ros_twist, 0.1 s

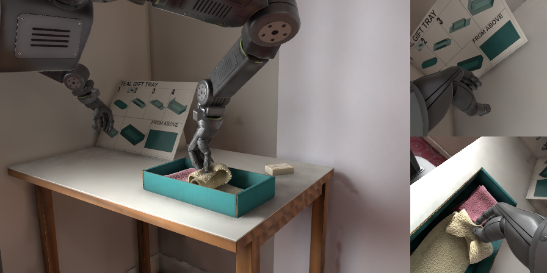R 445 -160 803, -5 -41 -91, 12 90 -42, 0, tips 14 39 102, 18 52 106, 1 49 105, -10 43 102, -23 45 92. L 526 317 853, -9 0 -100, -100 -4 9, 43, tips 12 -12 105, 18 -67 105, 3 -68 105, -11 -68 102, -24 -69 92. Base. Camera -332 -656 1082, 82 53 -20, 54 -84 -1

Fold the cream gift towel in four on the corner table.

right_twist: {linear: {x: -0.002, y: -0.045, z: -0.011}, angular: {x: -0.19, y: 0.03, z: 0.01}}
right_gripper: {position: 0.000}
right_thumb: {thumb_x: 0.000, thumb_y: 0.000, thumb_z: 0.000}
right_index: {index_x: -0.004, index_y: -0.012, index_z: 0.001}
right_middle: {middle_x: 0.000, middle_y: 0.000, middle_z: 0.000}
right_ring: {ring_x: 0.000, ring_y: 0.000, ring_z: 0.000}
right_little: {little_x: 0.000, little_y: 0.000, little_z: 0.000}
left_twist: {linear: {x: 0.000, y: 0.000, z: 0.000}, angular: {x: 0.00, y: 0.00, z: 0.00}}
left_gripper: {position: 0.043}
left_thumb: {thumb_x: 0.000, thumb_y: 0.000, thumb_z: 0.000}
left_index: {index_x: 0.000, index_y: 0.000, index_z: 0.000}
left_middle: {middle_x: 0.000, middle_y: 0.000, middle_z: 0.000}
left_ring: {ring_x: 0.000, ring_y: 0.000, ring_z: 0.000}
left_little: {little_x: 0.000, little_y: 0.000, little_z: 0.000}
cmd_vel: {linear: {x: 0.000, y: 0.000}, angular: {z: 0.00}}
